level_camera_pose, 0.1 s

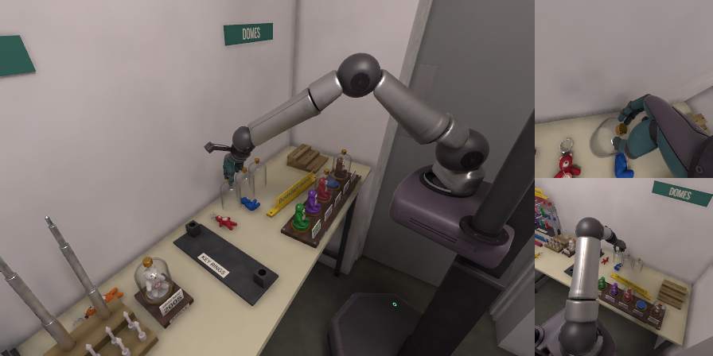R -144 521 811, -13 99 -4, -30 0 96, 29, tips 15 25 124, 23 69 126, 6 69 125, -10 40 66, -21 39 60. Base. Camera 1499, 0 54 84, 100 0 0
R464630453487599496470500596029t500500500i500500500m500500500r500500500l500500500 B500500500

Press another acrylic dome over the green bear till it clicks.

R464630453487599496470500596019t500505500i500494500m500495500
